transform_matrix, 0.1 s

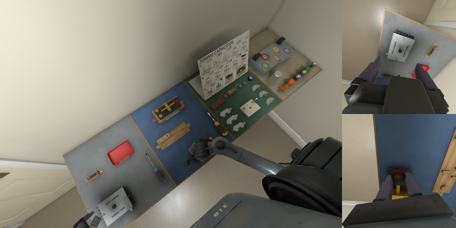R 200 -205 63, 0 0 -100, 97 24 0, 36. L 221 325 219, 11 -9 -99, 99 14 10, 94. Base. Head -36 69. Camera 205 -33 955, 29 -22 -93, -59 -81 0
right matrix: -0.237 0.972 -0.002 0.200 0.972 0.237 -0.004 -0.205 -0.003 -0.003 -1.000 0.063; gripper: 0.036
left matrix: -0.125 0.986 0.114 0.221 0.987 0.136 -0.089 0.325 -0.103 0.101 -0.990 0.219; gripper: 0.094
base: 0.000 0.000 0.000
head: -0.635 1.198

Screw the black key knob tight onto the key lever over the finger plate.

right matrix: -0.238 0.971 -0.003 0.200 0.971 0.238 -0.003 -0.205 -0.002 -0.003 -1.000 0.063; gripper: 0.038
head: -0.633 1.198
